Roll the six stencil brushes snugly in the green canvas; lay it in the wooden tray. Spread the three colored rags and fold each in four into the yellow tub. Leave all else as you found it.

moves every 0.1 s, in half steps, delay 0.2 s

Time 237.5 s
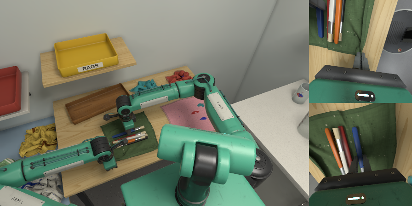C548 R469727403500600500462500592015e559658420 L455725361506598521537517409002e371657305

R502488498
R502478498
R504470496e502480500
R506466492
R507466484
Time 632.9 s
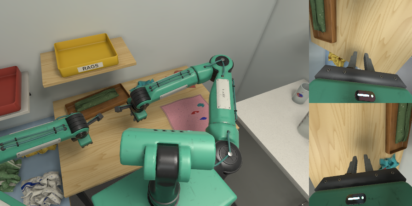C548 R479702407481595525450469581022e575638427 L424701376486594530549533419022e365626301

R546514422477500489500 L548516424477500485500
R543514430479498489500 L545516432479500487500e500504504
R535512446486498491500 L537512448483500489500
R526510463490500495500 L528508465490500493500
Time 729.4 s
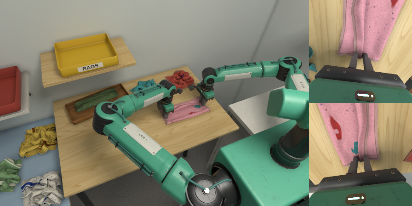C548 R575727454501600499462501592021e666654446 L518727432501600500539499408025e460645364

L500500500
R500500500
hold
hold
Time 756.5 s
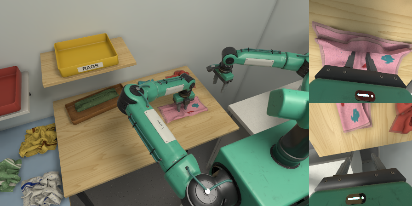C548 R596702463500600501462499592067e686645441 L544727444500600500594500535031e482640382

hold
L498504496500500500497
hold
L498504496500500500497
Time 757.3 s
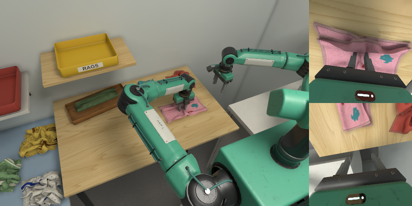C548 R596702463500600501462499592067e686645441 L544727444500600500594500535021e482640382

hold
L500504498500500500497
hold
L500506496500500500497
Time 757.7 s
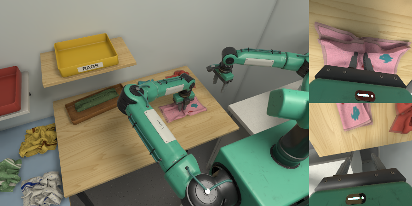C548 R596702463500600501462499592067e686645441 L544727444500600500594500535016e482640382

hold
L498504496498500500497
hold
L500504496500500500497
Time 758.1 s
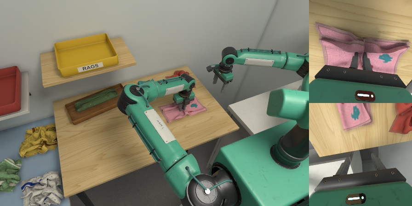C548 R596702463500600501462499592067e686645441 L544727444500600500594500535012e482641382

hold
L498504496500500500497
hold
L500506498500500500497
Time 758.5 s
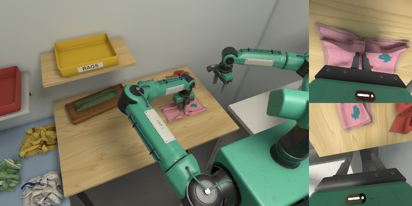C548 R596702463500600501462499592067e686645441 L544727444500600500594500535004e482641382

hold
L498504496
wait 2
L498504496500500500507
hold
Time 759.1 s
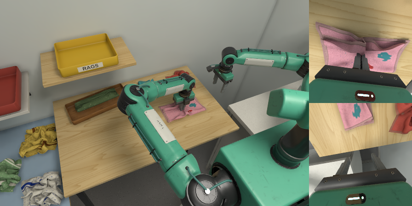C548 R596702463500600501462499592067e686645441 L544727444500600500594500535002e482641382

hold
hold
L498506496
hold
L498504496
hold
hold
hold
hold
hold
hold
L498506496
hold
L498504496
hold
hold
hold
hold
hold
L498506496
hold
L498504496
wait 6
L498506496500500500490
L498504496
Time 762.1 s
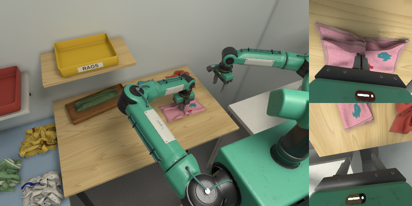C548 R596702463500600501462499592067e686645441 L544727444500600500594500535002e482641382

L498500496
L498494496
L498484496
L500476498
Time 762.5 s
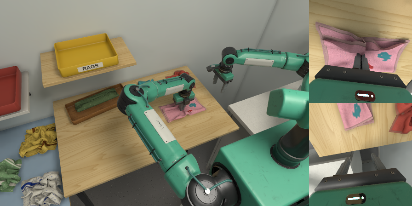C548 R596702463500600501462499592067e686645441 L544727444500600500594500535002e482641382

L500474498
L500474498
L500474498
L500476498
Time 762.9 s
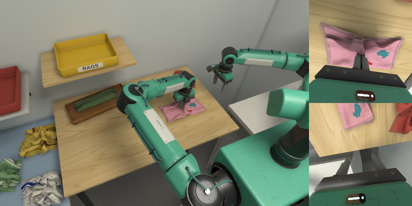C548 R596702463500600501462499592067e686645441 L544723444500600500594500535002e481639381

L500482496
L500488496
hold
L498496498
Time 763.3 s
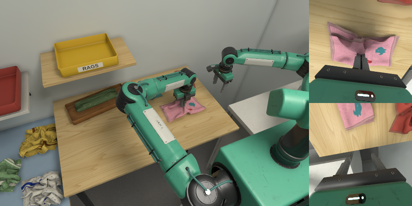C548 R596702463500600501462499592067e686645441 L544718444500600500594500535002e481637381

L498498498
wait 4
L500492498
L500486498
L500478498
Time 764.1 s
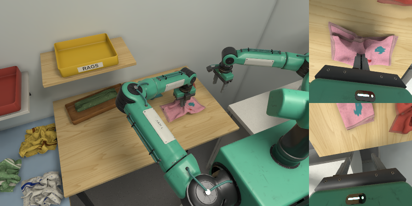C548 R596702463500600501462499592067e686645441 L544718444500600500594500535002e481636380

L500474498500498500500e506484500
L500472498
L500472498
L500474498
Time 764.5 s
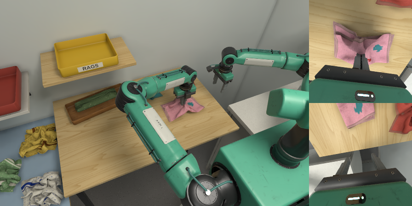C548 R596702463500600501462499592067e686645441 L544714444500600500594500535002e481634380

L500476498
L498480496
L498486496
hold
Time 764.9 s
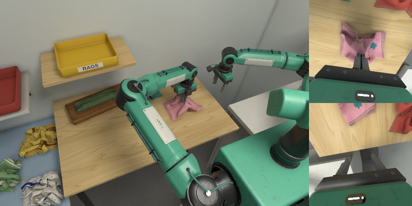C548 R596702463500600501462499592067e686645441 L544709444500600500593500536002e481631379

hold
L500498498
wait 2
R500496496 L500496498
R500490498e496494502 L500490498e506494504
R500480498e496484502 L500482498e504484504
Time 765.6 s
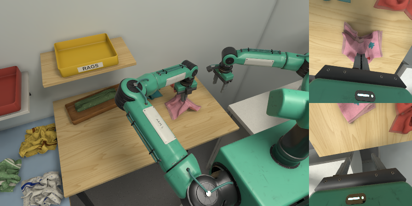C548 R596702463500600501462499592067e686645441 L544707444500600500593500536002e481631379

R500472496e494476502 L498472496500500502500e502476504
R500466496e494468502 L498464496e502470504
R498458498e494462502 L500458496500500500500e502464504
R498450498e494456502 L500452498e502460502
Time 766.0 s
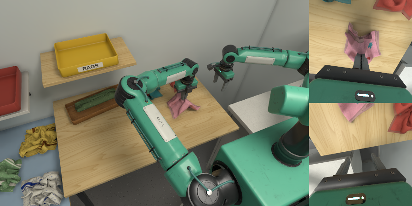C548 R596698463500600501462499592067e686641441 L544704444500600500593500536002e481627379

R500442496e494454502 L500444498e502456500
R500448496e496458502 L498448496e502460502
R500454496e494460502 L498452496e500462502
R500456498e494460502 L500456498e502462504
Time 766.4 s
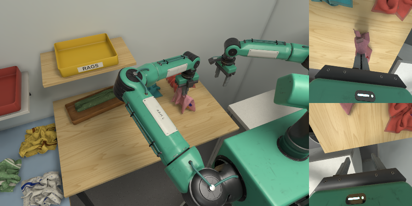C548 R596688463500600501462499592067e686632441 L544693444500600499593501536002e481617379

R500456498e494458502 L500456498e502460504
R500456498e494458502 L500456498e502460502
R500458496e494462502 L498458496e502464502
R498458496e494464502 L498460496e502466502
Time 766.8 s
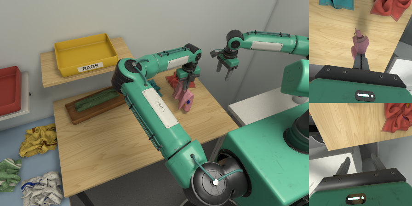C548 R596678463500600501462499592067e686622441 L544684445500600499593501536002e481608379

R498460496e494464502 L500460496e502468502
R498464498e494466502 L500462498e502470504
R500464498e496468502 L500464498e502470504
R500462496e496466502 L500462498e502468504
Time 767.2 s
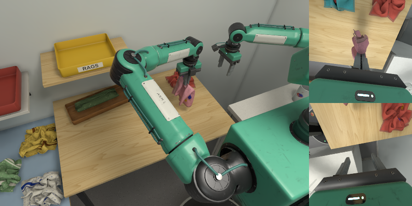C548 R596670463500600501462499592067e686614441 L544675444500600500593501536002e481599379

R500460496e496464502 L498460496e502466502
R500462496e494466502 L498464496e502468502
R500464496e494468502 L500466496e502470504
R498460498e494464502 L500460496e502466504
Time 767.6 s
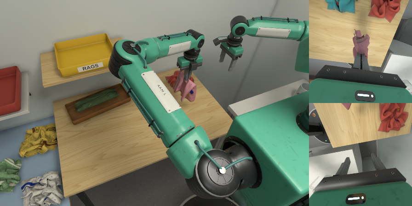C548 R596662463500600501462499592067e686606441 L544667445500600499593501536002e481591379

R498458498e494462502 L500458498e502464504
R500458496e494462502 L498458496e502464504
R500458496e496462502 L498458496e502464504
R500456496e494460502 L498456496e502462502
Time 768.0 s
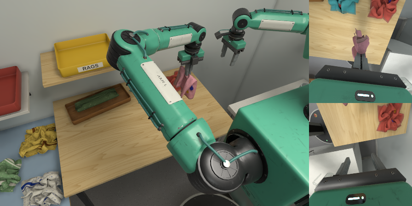C548 R596654463500600501462499592067e686598441 L544659445500600499593501536002e481583379

R498458496e494462502 L500458498e502466504
R498460496e494462502 L500460496e502466504
R500458498e494460502 L500458496e502464504
R500454498e494460502 L498456496e502462502
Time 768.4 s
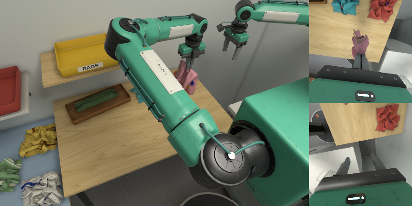C548 R596645463500600501462499592067e687589441 L544650444500600500593501536002e481574379

R500458496e494462502 L498458496e502466504
R500464496e494464502 L500464496e502468504
R500472496e494468502 L500472498e502470506
R498480496e494478502 L500480498e504478506
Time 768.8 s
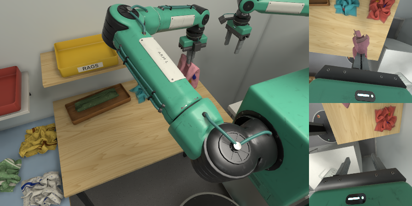C548 R596636463500600501462499592067e687580441 L544641444500600499593501536002e481565379

R498488498 Le502492504
hold
L498496496
hold
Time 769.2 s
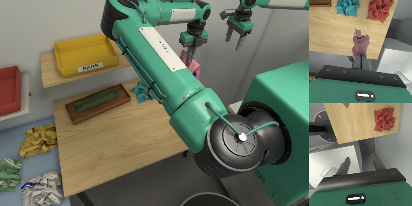C548 R596632463500600501462499592067e686575441 L544637445500600499593501536002e482560379

hold
L500496496
hold
hold
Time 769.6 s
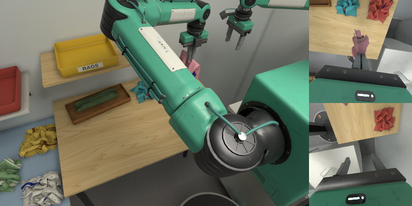C548 R596632463500600501462499592067e687574441 L544637444500600499593501536002e481560379

hold
hold
hold
hold
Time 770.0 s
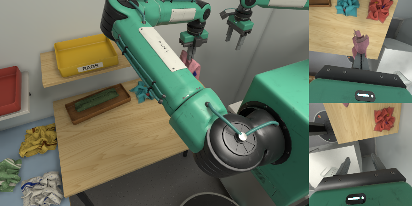C548 R596632463500600501462499592067e687574441 L544637445500600499593501536002e481560379

hold
hold
hold
hold
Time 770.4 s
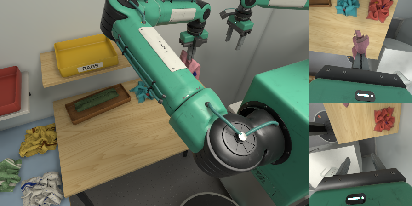C548 R596632463500600501462499592067e687574441 L544637444500600499593501536002e481560379

hold
hold
hold
hold
hold
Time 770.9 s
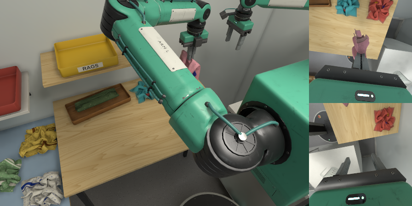C548 R596632463500600501462499592067e687574441 L544637445500600499593501536002e481560379

hold
hold
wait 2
B503508500
B508522501
